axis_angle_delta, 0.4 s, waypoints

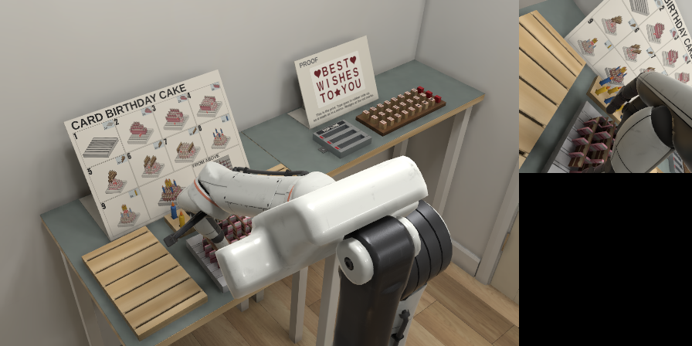R 544 -53 88, -1 -28 -96, 100 -4 0, 72, tips 21 3 176, 21 130 178, 9 62 105, -14 57 92, -31 56 83. Base. Camera -234 387 973, 63 -46 -62, -59 -81 0

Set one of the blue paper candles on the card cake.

position: 0.9 -0.2 4.1; rotation: 0.32 0.16 0.93 3.2; gripper: 4.6; thumb: 0.0 1.8 0.0; index: 0.0 -1.9 0.0; middle: 0.0 0.0 0.0; ring: 0.0 0.0 0.2; little: 0.1 0.0 0.1
base: 0.0 0.0 0.0
